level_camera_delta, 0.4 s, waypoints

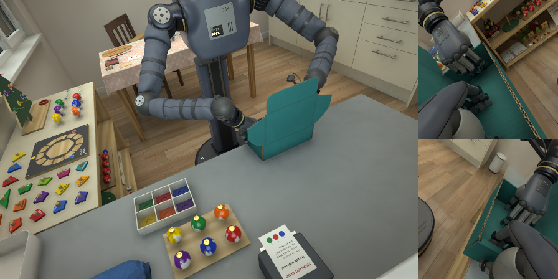R 47 622 686, -8 100 4, 94 7 34, 3, tips 16 39 123, 22 56 124, 4 58 124, -12 59 121, -27 59 110. L 194 633 718, 0 100 0, 90 0 43, 53, tips 16 -12 125, 22 -80 125, 4 -79 125, -13 -80 121, -28 -82 109. Base. Camera 1410, -12 65 75, 98 17 0

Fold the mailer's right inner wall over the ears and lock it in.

R487505496501505501497t505537478i498480490m501492497r500496499l500497499 L488504494499504502492t501492499i500500500m500500500r500500500 B500500499
